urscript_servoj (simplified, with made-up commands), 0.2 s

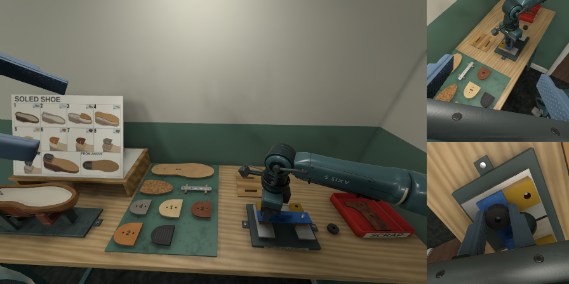R joints 82 27 -93 97 -98 85 -13, 452 -75 80, 1 -1 -100, 99 -10 1, 29. L joints 42 80 33 134 -49 89 3, 245 238 466, 56 -61 -56, -81 -53 -23, 110. Torso joints 462. Base. Camera 117 19 532, 83 17 -54, 21 -98 0
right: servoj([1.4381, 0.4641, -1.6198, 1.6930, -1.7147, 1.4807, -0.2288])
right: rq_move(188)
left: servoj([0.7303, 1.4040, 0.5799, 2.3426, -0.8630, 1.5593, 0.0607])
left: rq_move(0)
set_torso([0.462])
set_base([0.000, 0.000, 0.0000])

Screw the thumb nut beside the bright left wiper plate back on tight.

right: servoj([1.4320, 0.4744, -1.6160, 1.7085, -1.7280, 1.4756, 0.1958])
right: rq_move(255)
left: servoj([0.7314, 1.4061, 0.5797, 2.3430, -0.8613, 1.5576, 0.0612])
set_base([0.000, 0.000, -0.0005])
